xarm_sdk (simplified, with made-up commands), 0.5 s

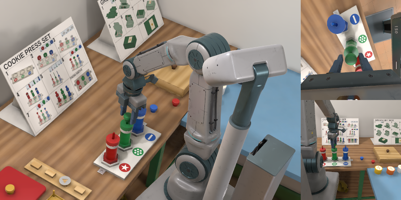R 382 -58 158, 1 1 -100, -98 20 -1, 45. Base. Camera -344 1019 1367, 39 -65 -65, -78 -61 13
arm.set_servo_cartesian([382.4, -57.6, 158.3, -179.6, 0.5, -101.7])
arm.set_gripper_position(349)
base.move(0.0, 0.0, 0.0)

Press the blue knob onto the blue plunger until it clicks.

arm.set_servo_cartesian([382.0, -60.8, 182.8, -180.0, 0.6, -101.4])
